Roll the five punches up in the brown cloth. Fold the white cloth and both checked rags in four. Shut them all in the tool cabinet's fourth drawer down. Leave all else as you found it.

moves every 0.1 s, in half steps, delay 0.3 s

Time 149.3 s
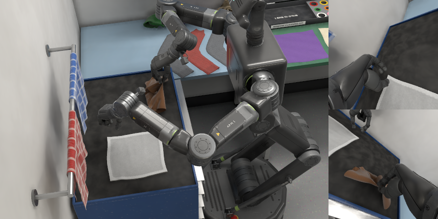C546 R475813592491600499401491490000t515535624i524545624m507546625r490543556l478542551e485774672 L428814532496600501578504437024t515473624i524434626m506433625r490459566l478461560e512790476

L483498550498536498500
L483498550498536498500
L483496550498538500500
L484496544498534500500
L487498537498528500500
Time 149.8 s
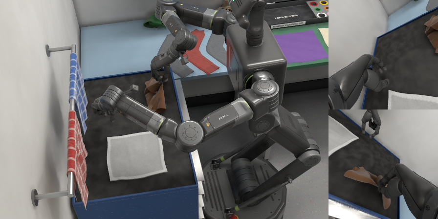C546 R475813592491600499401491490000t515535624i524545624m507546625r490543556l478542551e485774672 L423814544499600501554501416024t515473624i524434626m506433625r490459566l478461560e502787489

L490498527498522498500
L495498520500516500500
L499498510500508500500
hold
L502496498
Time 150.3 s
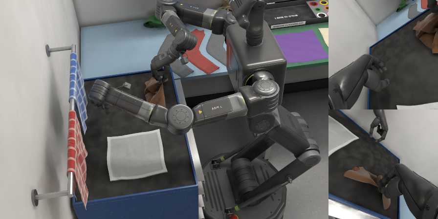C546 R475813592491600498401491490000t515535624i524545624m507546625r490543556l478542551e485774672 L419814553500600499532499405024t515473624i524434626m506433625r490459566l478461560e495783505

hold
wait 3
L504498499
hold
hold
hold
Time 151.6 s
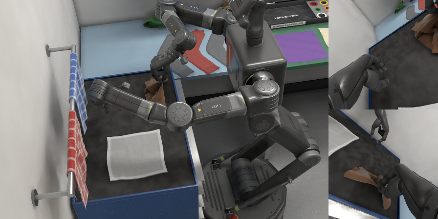C546 R474813592492600498401492489000t515535624i524545624m507546625r490543556l478542551e485774672 L419814554500600499530499405024t515473624i524434626m506433625r490459566l478461560e495783508

R473498494502500486500
R473498494502500486500
R473500494502498486500
R472502496502498488500
R472504496502500488500
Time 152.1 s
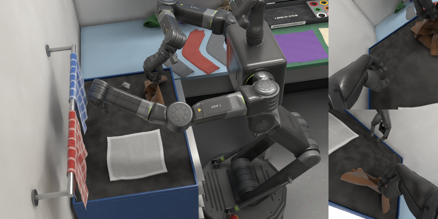C546 R468813591503600500401503489000t515535624i524545624m507546625r490543556l478542551e485775672 L419814554500600499530499405024t515473624i524434626m506433625r490459566l478461560e495783508

R473506494502500488500
R474508495502500486500
R474510495502500488500
R474510497502500488500e496498487
R478508497501500490500
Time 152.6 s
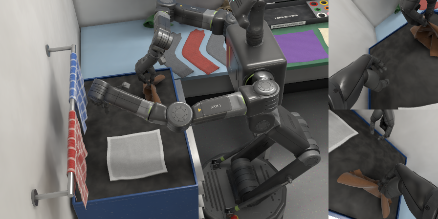C546 R461814590514599502402514488000t515535624i524545624m507546625r490543556l478542551e484776671 L419814554500600499530499405024t515473624i524434626m506433625r490459566l478461560e495783508

R482506498501500492500
R486504496501500492500
R490502497
hold
R500498500
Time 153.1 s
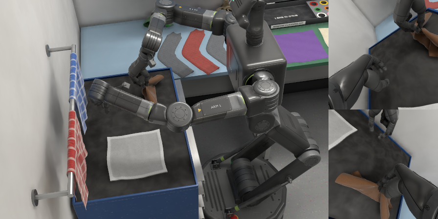C546 R456816590523597503403523489000t515535624i524545624m507546625r490543556l478542551e483776668 L419814554500600499530499405024t515473624i524434626m506433625r490459566l478461560e495783508

hold
R502498500
hold
L502498498
hold
R502498498500500498500
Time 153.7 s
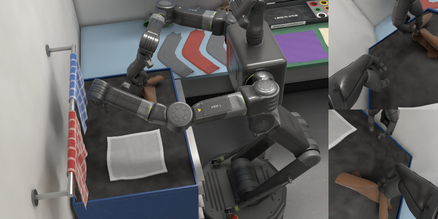C546 R455817589525597503404525489000t515535624i524545624m507546625r490543556l478542551e483777667 L419814554500600499530499405024t515473624i524434626m506433625r490459566l478461560e495783508

hold
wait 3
R506498499500500502500
R512500500499500506500
R518502502499500508500
R522504503499500510500
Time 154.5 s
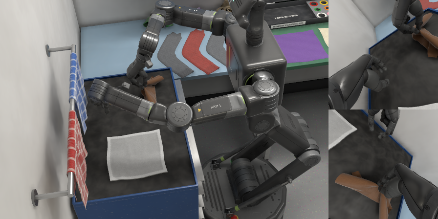C546 R455817589526597503404526489000t515535624i524545624m507546625r490543556l478542551e483777667 L419814554500600499530499405024t515473624i524434626m506433625r490459566l478461560e495783508

R524504503499500510500
R526506503499500510500
R526506503499500510500
R526506503499500510500
R526504501499500510500
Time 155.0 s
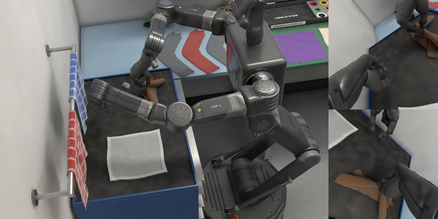C546 R458818590520598502403520489000t515535624i524545624m507546625r490543556l478542551e483777669 L419814554500600499530499405024t515473624i524434626m506433625r490459566l478461560e495783508

R526506503499502510500
R526506503501502510500
R524508503501500510500
R522508501499500510500
R522510501499500508500
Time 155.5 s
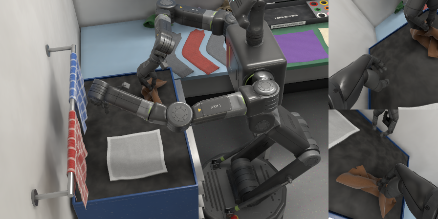C546 R463820590511599501401511489000t515535624i524545624m507546625r490543556l478542551e484778672 L419814554500600499530499405024t515473624i524434626m506433625r490459566l478461560e495783508

R522512503499500508500
R520512503499500506500
R516514502499500506500
R514512500
R510508501499500504500
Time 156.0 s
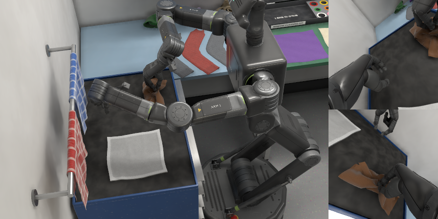C546 R468823591503600500401503489000t515535624i524545624m507546625r490543556l478542551e484780672 L419814554500600499530499405024t515473624i524434626m506433625r490459566l478461560e495783508

R508504499
R506502501
hold
hold
hold
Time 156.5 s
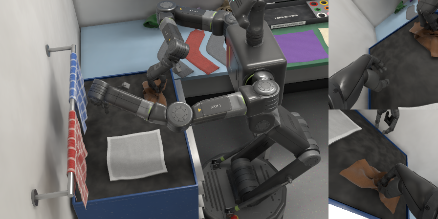C546 R471825591500600500401500489000t515535624i524545624m507546625r490543556l478542551e485782673 L419814554500600499530499405024t515473624i524434626m506433625r490459566l478461560e495783508

hold
Rt501511496i499500499m499499497r500499502l500499501
Rt500500499i500511502m500510500r500496504l501497503
Rt500492500i500518502m499518500r500498508l501498507
Rt500490501i501520501m499519501r500499507
Ri500515500m499512501l500500504
Ri500507499m500504500r500500502
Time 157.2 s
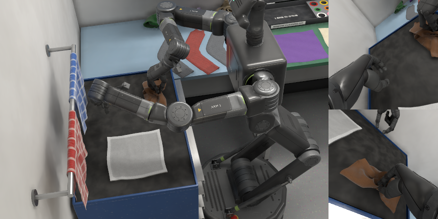C546 R471826591500600500401500489000t515536623i524550626m507552624r490540559l478539553e485782673 L419814554500600499530499405024t515473624i524434626m506433625r490459566l478461560e495783508

Rt500499500i499501499l500500501
hold
hold
hold
hold
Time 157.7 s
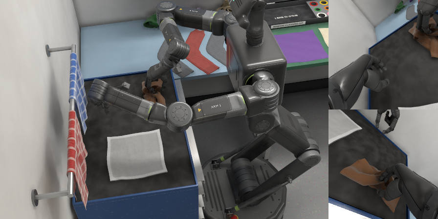C546 R471826591500600500401500489025t515527624i523567625m507567625r490540566l478539559e485782673 L419814554500600499530499405024t515473624i524434626m506433625r490459566l478461560e495783508

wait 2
R502490500 L508498499500494500500
R500480500e500484498 L516498498500488500500
R498468500502498500500e500476500 L527500497500478500500
R498462502e502474502 L533500496500472500500
R491460507502496500500 L537502497500468500500
R482466514500494500500 L537502497500466500500e526510443
R475478519500492500500 L536502499500466500500
R469486524500490500500 L536500499502466500500
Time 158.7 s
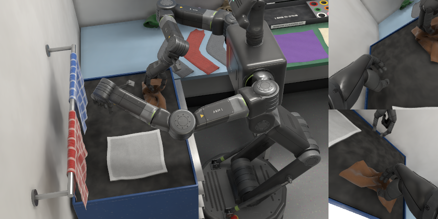C546 R470821592500600500401500488025t515527624i523567625m507567625r490540566l478539559e485778673 L423814554500600499542499409024t515473624i524434626m506433625r490459566l478461560e497786499

R468494526500490500500 L536500501502468500500
R466498526500490500500 L534500499500466500500
R467498524500492502500 L534500499500466500500
R466498526500492502500 L535500497500466500500
R466498526500490500500 L536502499500468500500
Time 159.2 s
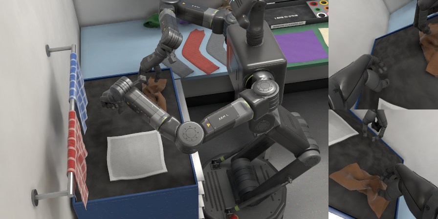C546 R465816596500600501402500482025t515527624i523567625m507567625r490540566l478539559e488777679 L430815553500600500563500423024t515473624i524434626m506433625r490459566l478461560e504788487

R469498524500490500500 L536502499500468498500
R467498524500490500500 L536502499500466498500
R469498524500492502500 L535500497500468500500
R471498522500492500500 L531500498500470500500
R475496519500494500500 L527500497500474500500
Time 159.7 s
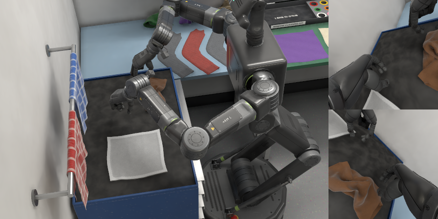C546 R456816602500600501403500475025t515527624i523567625m507567625r490540566l478539559e492778686 L438816553499600500582500443024t515473624i524434626m506433625r490459566l478461560e508788481

R482496514500494500500 L522500499500480500500e503492496
R487498508 L516498498500486500500
R493498505 L510496499
hold
R502498500
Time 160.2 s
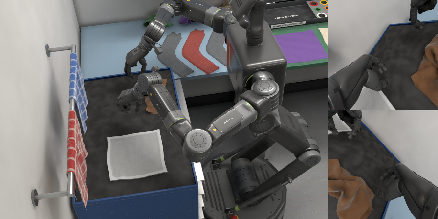C546 R448816607500600501405500468025t515527624i523567625m507567625r490540566l478539559e495779690 L446816553500600500594500466024t515473624i524434626m506433625r490459566l478461560e509788479

hold
hold
R504500499497498504500 L505500505500498502500
R506504501497498508500 L509502509501496504500
R510508503494496513500 L514506516501494508500
R512512504494496515500 L517508520503492510500
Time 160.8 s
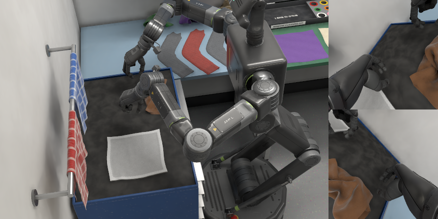C546 R447816608500600501405500467025t515527624i523567625m507567625r490540566l478539559e496779690 L447816553500600500595500469024t515473624i524434626m506433625r490459566l478461560e509787478

R512514504494496517500 L519510523502490512500
R512514504494496517500 L519510523502490512500
R510514503494496515500 L519510525502492512500
R510514501494496513500 L519508525502492512500
R508514501494498511500 L519510523502490512500
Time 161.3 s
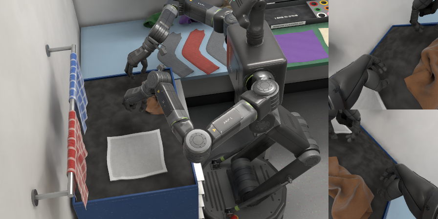C546 R448819609490599497407489465025t515527624i523567625m507567625r490540566l478539559e499782694 L449818556493600501596507475024t515473624i524434626m506433625r490459566l478461560e509789479

R510516501495498509500 L519510523502490512500
R508514501497498506500e509504507 L517512522502492512500
R508516499499498504500 L517514520503492510500
R504514499 L514518514503494508500e497512508
R504514499 L511520510501496506500
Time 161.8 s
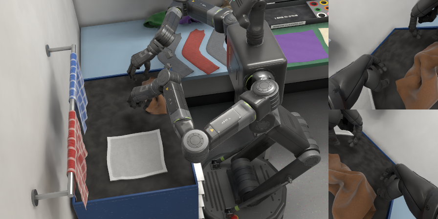C546 R450823609479597491410477463025t515527624i523567625m507567625r490540566l478539559e504786699 L454821563482598502597519483024t515473624i524434626m506433625r490459566l478461560e508793482

R504512499 L507522505
R504512499 L506522503
R502508498 L504516501
R502504498 L504510499
L502504498
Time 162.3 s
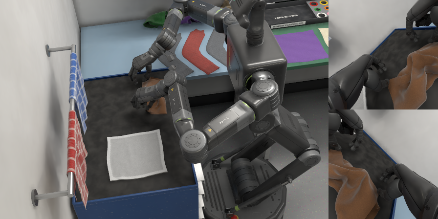C546 R451827609478597491410476463025t515527624i523567625m507567625r490540566l478539559e505787699 L456826566476597503596524487024t515473624i524434626m506433625r490459566l478461560e507796484

hold
L502498498
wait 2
R502498498
R502500498 L502498498
L502500498
R502500498
R502500498 L502500498
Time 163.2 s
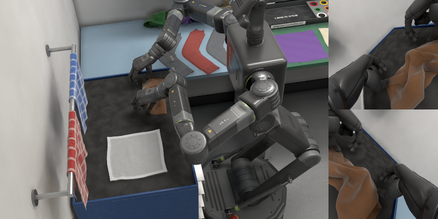C546 R451828609478597491410476463025t515527624i523567625m507567625r490540566l478539559e505788699 L456828566476597503596524487024t515473624i524434626m506433625r490459566l478461560e507798484

R502502498 L502500498
hold
R500500498
R500500498
L500500500
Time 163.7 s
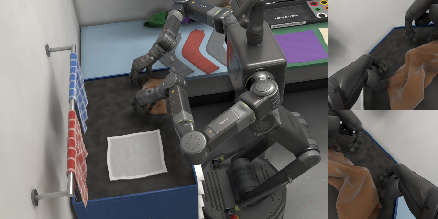C546 R451829609478597491410476463025t515527624i523567625m507567625r490540566l478539559e505789699 L456829566476597503596524487024t515473624i524434626m506433625r490459566l478461560e507798484

R502500498
hold
hold
L502498498
R496500499 L499498496t501500500
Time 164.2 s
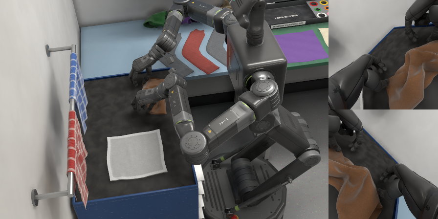C546 R450829609478597491410476463025t515527624i523567625m507567625r490540566l478539559e504789699 L455829566476597503596524487024t515473624i524434626m506433625r490459566l478461560e507798484

R492500501 L493498495
R488498502 L489498494
R488498502t499500500 L487498494
R486498502 L487498494
R486498502 L487498494
R488496502 L489496494
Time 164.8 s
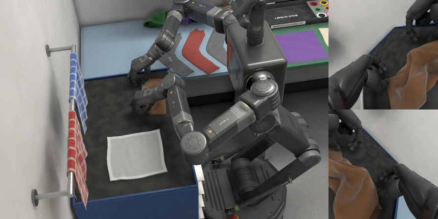C546 R449829609478597491410476463025t515527624i523567625m507567625r490540566l478539559e504789699 L454829566476597503596524487024t515473624i524434626m506433625r490459566l478461560e507798484

R488496502 L491496495t499500500
R488498502 L489498494
R488498500 L489498494
R488498500 L489500494
R486500500 L489500494
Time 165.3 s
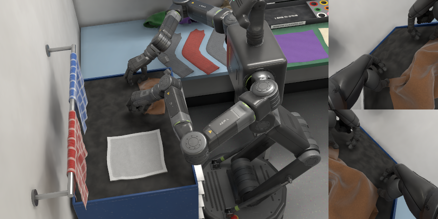C546 R445829610478597491410476463024t515527624i523567625m507567625r490540566l478539559e504789699 L450829565476597503596524487024t515473624i524434626m506433625r490459566l478461560e507798484

R486502502 L487500494
R486502502t501500500 L487500494
R488500502 L489500494
R488500500 L489500494
Rt500499501 L492500497
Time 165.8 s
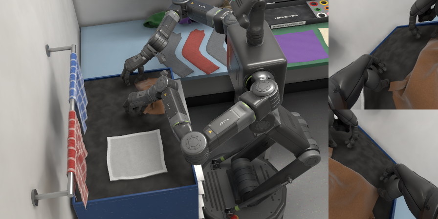C546 R441830611478597491410476463024t515527624i523567625m507567625r490540566l478539559e503789698 L447829563476597503596524487024t515473624i524434626m506433625r490459566l478461560e507798484

hold
R502500500
Rt499498500 Lt501500500
hold
L502496498t501505501i500496500m500496500
R502500500 L504494499t501506501
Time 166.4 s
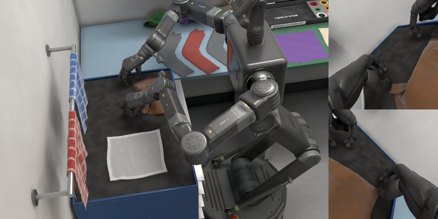C546 R439829611478597491410476463024t516528625i523567625m507567625r490540566l478539559e503789698 L445829563476597503596524487024t515473624i524434626m506433625r490459566l478461560e507798484

L504488501t500506501
L506480501t500505500
L510476501500502498500t500501500
L514476502499506496500t500499499
R502500500t498498500 L516482502499510492500
L518488502497512490500
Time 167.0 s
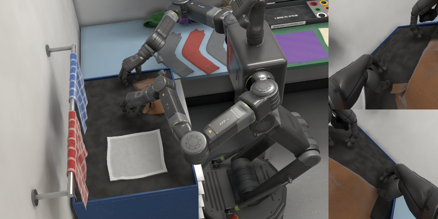C546 R439829611478597491410476463024t516527624i523567625m507567625r490540566l478539559e503789698 L445828563476597503596524487034t515479625i524430626m506429625r490459566l478461560e507797484

L520494503496514485500
Rt499498501 L520496503496516485500
L520498505496518485500
L520500505498516486500
L520502505498516486500
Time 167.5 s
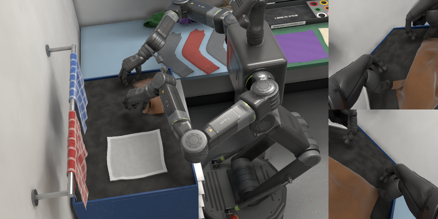C546 R439830611478597491410476463024t515527624i523567625m507567625r490540566l478539559e503789698 L449824564484599503596517479033t515478624i524430626m506429625r490459566l478461560e507794483

Rt499497500 L518504504498516486500
L516508502498514488500
L510516501497508492500
L506520501
L504520501
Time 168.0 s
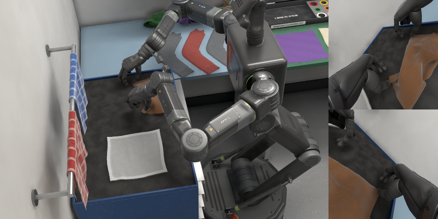C546 R439829611478597491410476463024t515527625i523567625m507567625r490540566l478539559e503789698 L453825565495600501594505467033t515478624i524430626m506429625r490459566l478461560e507792483

Rt500498500 L502514500
L502510498
Rt500498501 L502506498
hold
hold
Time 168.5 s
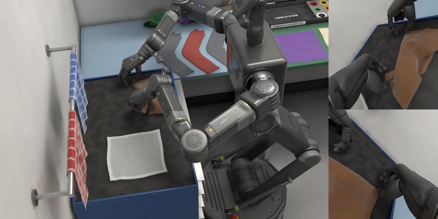C546 R439829611478597491410476463025t515527624i523567625m507567625r490540566l478539559e503789698 L455830565500600500592500462033t515478624i524430626m506429625r490459566l478461560e507794483

hold
Lt500499501
Rt500497500
L502502498t499499500
hold
L502504498
hold
Rt500497501
hold
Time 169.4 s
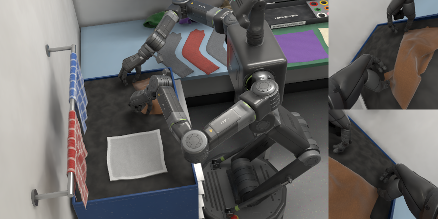C546 R439829611478597491410476463024t515527624i523567625m507567625r490540566l478539559e503789698 L455830565500600500592500462033t515477625i524430626m506429625r490459566l478461560e507795483

L500504498i500499500
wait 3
L502504498t500495500i500505500m500505500
hold
L504504499500500498500i500505500m500505500
L504504499498500498500t500496500i500505500m500505500
Rt500496500 L504504497t500496500i500505500m500505500
Lt500496500i500506500m500505500
L506504497t500496500i500507499m500505500
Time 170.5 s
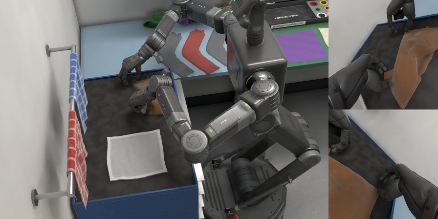C546 R439829611478597491410476463024t515527625i523567625m507567625r490540566l478539559e503789698 L455831565500600500593500462024t515473624i524434626m506434625r490459566l478461560e507795483

L508504497t500496500i500508499m500505500
Lt500496500i500507500m500505500
L506504497t500496500i499505500m500505500
L506504497t500496500i499506500m500505500
Rt499498501 Lt500495500i499507499m500505500
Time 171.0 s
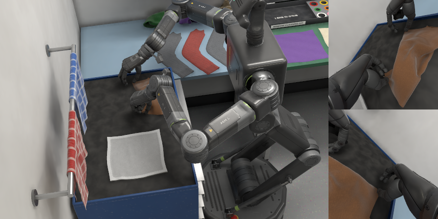C546 R439829611478597491410476463025t515526624i523567625m507567625r490540566l478539559e503789698 L455830565500600500593499462013t515468624i524440626m506441625r490459566l478461560e507795483

L509506495t500495500i500508499m500505500
Lt500495500i500507498m500505500
Lt501494500
L506504497t501493499
Lt501494499i499501500
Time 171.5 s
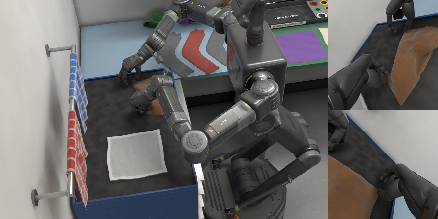C546 R439829611478597491410476463025t515526624i523567625m507567625r490540566l478539559e503789698 L456830565500600500592499462000t514462625i524448626m506450626r490459566l478461560e507795483

L504506497500500498500t501491497i498503499m499505497r500500499l501500499
Lt502487495i498505498m499508496r500500497l501500497
Lt502483494i498507497m499509495
L504504497t503478491i497510496m499512494r500500497l501500497
L504502499t503477491m499511494r500500497l501500497
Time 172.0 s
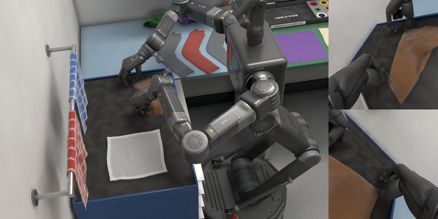C546 R439829611478597491410476463025t515527625i523567625m507567625r490540566l478539559e503789698 L456830565500600499592499462000t514461625i524451625m506450627r490459566l479461560e508795482

Rt500498500
L502502498r500500497l500500498
Lt502487494l500500498
Lr500499497l500500498
Ll500499498
